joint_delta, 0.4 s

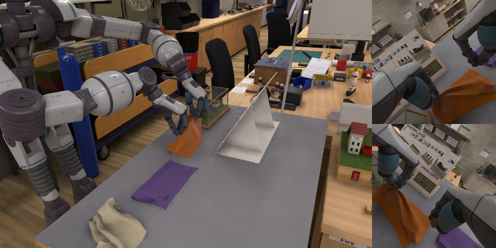R joints 74 21 -86 101 33 -75 74, 647 132 963, -1 5 -100, 98 19 0, 0, tips 19 52 151, 30 61 154, 6 63 152. L joints 69 65 -79 109 48 -51 45, 659 305 963, 0 0 -100, -98 19 -1, 0, tips 20 -45 154, 28 -64 155, 5 -65 155. Torso joints 567. Base. Camera 1164 -799 1506, -41 80 -44, 90 44 -3

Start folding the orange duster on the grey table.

R518509508514524488494501t504512496i499492496m500499499 L516507511514524478489500t503478493i500515494m501507496 B500500500
